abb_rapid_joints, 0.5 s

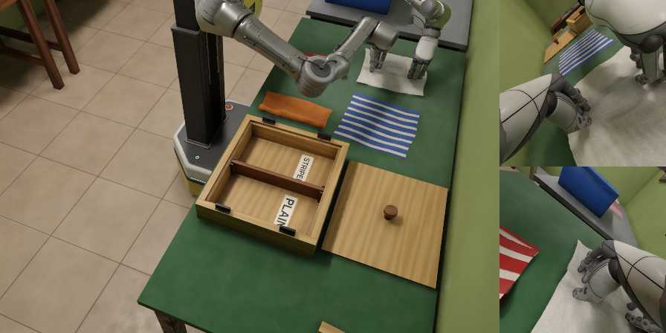R joints 66 25 -64 94 79 -59 -16, 600 110 16, 0 0 -100, -1 100 0, 26, tips 14 25 135, 25 76 135, 6 58 135, -11 52 131. L joints 72 34 -64 58 110 -67 -61, 756 111 17, 0 -1 -100, 0 100 -1, 9, tips 16 -37 134, 25 -61 136, 6 -61 135, -11 -55 132. Torso joints 627. Base. Camera 640 -1365 1064, -22 59 -77, 93 37 1
T_ROB_R: MoveAbsJ [65.8,24.7,-64.3,93.6,79.0,-59.1,-15.8], vmax, fine, tool0;
T_ROB_R: g_MoveTo 25.5;
T_ROB_R: Set_thumb [14.4,25.5,134.8];
T_ROB_R: Set_index [24.9,76.0,135.4];
T_ROB_R: Set_middle [6.3,58.5,135.5];
T_ROB_R: Set_ring [-11.4,52.3,131.1];
T_ROB_L: MoveAbsJ [72.2,34.1,-63.9,58.3,110.3,-66.5,-61.0], vmax, fine, tool0;
T_ROB_L: g_MoveTo 8.6;
T_ROB_L: Set_thumb [16.2,-36.5,134.1];
T_ROB_L: Set_index [25.0,-61.3,136.0];
T_ROB_L: Set_middle [6.2,-61.4,135.1];
T_ROB_L: Set_ring [-11.2,-54.6,132.2];
Set_torso [626.8];
Set_base [0.0,0.0,0.0];

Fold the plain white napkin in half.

T_ROB_R: MoveAbsJ [65.5,24.6,-64.3,93.5,79.1,-58.8,-16.0], vmax, fine, tool0;
T_ROB_R: g_MoveTo 14.7;
T_ROB_R: Set_thumb [15.8,34.5,133.0];
T_ROB_R: Set_index [24.9,73.0,135.4];
T_ROB_R: Set_middle [6.4,53.6,134.8];
T_ROB_R: Set_ring [-11.4,59.5,131.1];
T_ROB_L: MoveAbsJ [72.2,34.1,-63.9,58.2,110.2,-66.5,-61.1], vmax, fine, tool0;
T_ROB_L: g_MoveTo 0.0;
T_ROB_L: Set_thumb [17.8,-44.9,134.3];
T_ROB_L: Set_index [24.6,-53.1,135.1];
T_ROB_L: Set_middle [6.3,-51.7,135.3];
T_ROB_L: Set_ring [-11.2,-51.9,131.8];
Set_base [-0.1,0.2,0.0];
